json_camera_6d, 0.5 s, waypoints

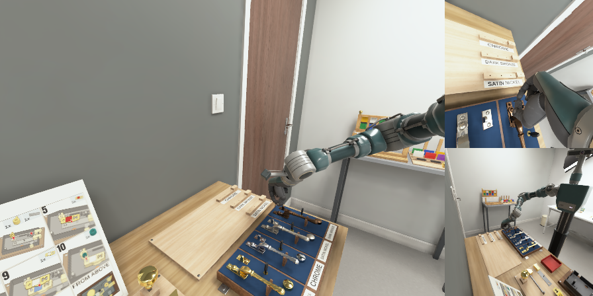R 200 210 761, 3 95 30, -22 -29 93, 0, tips 17 36 106, 19 52 108, 6 44 68, -10 41 61, -21 40 56. Base. Camera 484, 1 -95 -30
{"arm": {"position": [0.200, 0.210, 0.761], "rotation": [-0.974, 0.092, -0.206, -0.224, -0.286, 0.931], "gripper": 0.000, "thumb": [0.017, 0.036, 0.106], "index": [0.019, 0.052, 0.108], "middle": [0.006, 0.044, 0.068], "ring": [-0.010, 0.041, 0.061], "little": [-0.021, 0.040, 0.056]}, "base": [0.000, 0.000, 0.000]}

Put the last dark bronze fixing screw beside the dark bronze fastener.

{"arm": {"position": [0.203, 0.224, 0.760], "rotation": [-0.974, 0.058, -0.218, -0.226, -0.269, 0.936], "gripper": 0.000, "thumb": [0.018, 0.038, 0.105], "index": [0.019, 0.050, 0.107], "middle": [0.006, 0.044, 0.069], "ring": [-0.010, 0.041, 0.061], "little": [-0.021, 0.039, 0.056]}, "base": [0.000, 0.000, 0.000]}
